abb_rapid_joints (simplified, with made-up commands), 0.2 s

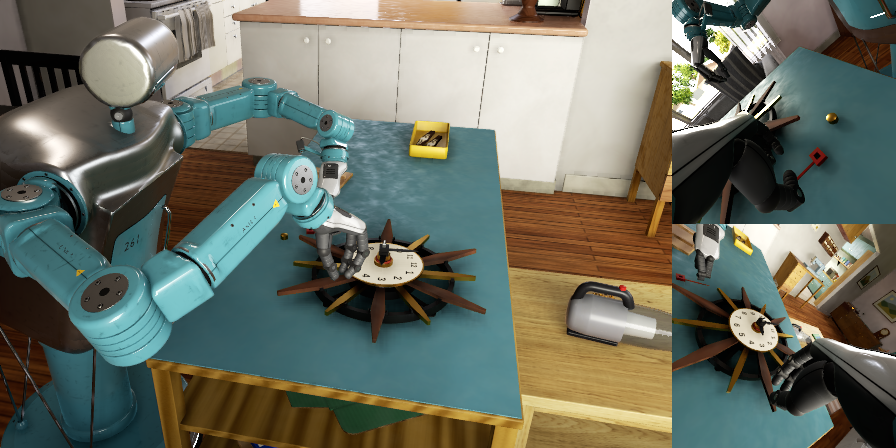R joints 109 39 -67 104 79 -75 19, 618 -101 143, 0 0 -100, 71 70 0, 7, tips 15 36 124, 24 58 125, 6 57 125. L joints 111 75 -91 112 116 -62 -51, 510 272 34, 0 1 -100, -16 99 1, 17, tips 18 -25 106, 17 -69 108, 6 -43 74. Torso joints 57. Base. Camera 772 -893 655, -18 87 -47, 98 21 1
T_ROB_R: MoveAbsJ [109.2,38.5,-67.2,103.5,78.9,-75.5,19.3], v10, fine, tool0;
T_ROB_R: g_MoveTo 6.6;
T_ROB_R: Set_thumb [15.0,35.9,124.3];
T_ROB_R: Set_index [24.1,57.7,125.2];
T_ROB_R: Set_middle [6.0,57.2,124.7];
T_ROB_L: MoveAbsJ [111.2,74.7,-90.8,112.4,115.5,-61.7,-50.7], v10, fine, tool0;
T_ROB_L: g_MoveTo 16.6;
T_ROB_L: Set_thumb [17.5,-24.6,106.4];
T_ROB_L: Set_index [17.1,-69.0,107.6];
T_ROB_L: Set_middle [6.4,-43.5,74.0];
Set_torso [57.0];
Set_base [0.0,0.0,0.0];

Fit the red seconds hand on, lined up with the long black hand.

T_ROB_R: g_MoveTo 6.3;
T_ROB_R: Set_thumb [15.0,36.0,123.8];
T_ROB_R: Set_index [24.2,57.9,125.3];
T_ROB_R: Set_middle [5.9,57.4,124.8];
T_ROB_L: MoveAbsJ [110.1,77.6,-91.3,117.0,113.3,-59.1,-47.8], v100, fine, tool0;
T_ROB_L: Set_thumb [18.1,-25.0,106.9];
T_ROB_L: Set_index [17.0,-69.1,107.8];
T_ROB_L: Set_middle [6.4,-43.4,73.3];
